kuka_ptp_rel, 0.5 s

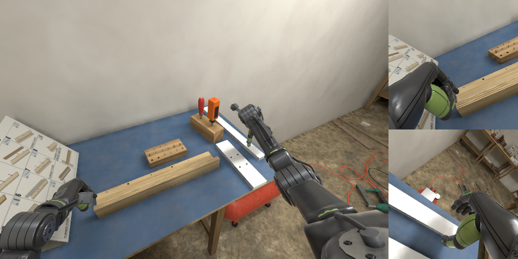R joints 41 36 -9 56 -3 -87 73, 531 -584 869, 0 0 -100, 5 -100 0, 61, tips 15 9 124, 21 85 125, 4 85 125, -12 86 122, -28 88 109. L joints 18 17 -22 112 14 -67 35, 528 102 919, 23 -31 -92, -97 -1 -24, 0, tips 21 -44 80, 17 -48 125, 6 -44 75, -10 -40 66, -22 -38 59. Torso joints 468. Base. Camera 100 -41 1448, 69 -35 -63, -45 -89 0

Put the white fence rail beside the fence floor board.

R: PTP_REL {A1 -0.08, A2 -0.36, A3 0.05, A4 -2.21, A5 -0.23, A6 2.16, A7 0.56}
R: GRIP(61.8)
